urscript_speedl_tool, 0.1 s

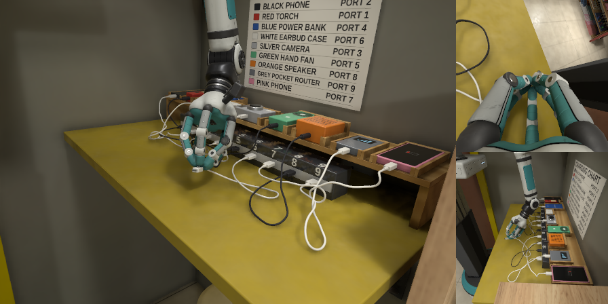R -39 227 574, -15 72 -68, -88 21 42, 8, tips 0 -12 146, 10 -3 144, 7 10 146, -7 10 146, -11 -4 146. Base. Camera 300, 2 34 94, 100 -5 0

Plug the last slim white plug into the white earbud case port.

speedl(in_tool([-0.009, -0.022, -0.018, 0.48, -0.03, -0.52]), a=5)
rq_move(255)
set_thumb([0.000, 0.000, 0.000])
set_index([0.000, 0.000, 0.000])
set_middle([0.000, 0.000, 0.000])
set_ring([0.000, 0.000, 0.000])
set_little([0.000, 0.000, 0.000])
set_base([0.000, 0.000, 0.00])
